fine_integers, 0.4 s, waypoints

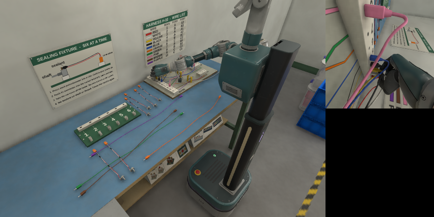R 645 68 862, 86 1 -51, 5 99 11, 0, tips 13 43 104, 19 50 107, 6 45 63, -10 43 56, -22 42 51. Base. Camera -303 884 1608, 55 -53 -65, -70 -72 -1
64457,6820,86158,1186,20984,855,0,1345,4254,10375,1934,5044,10730,647,4488,6251,-963,4257,5604,-2171,4160,5085,0,0,0

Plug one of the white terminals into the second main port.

64637,6899,84868,1119,20989,739,0,2065,6094,9068,2433,2947,8933,644,4472,6270,-973,4280,5595,-2137,4162,5078,-11,-4,-7
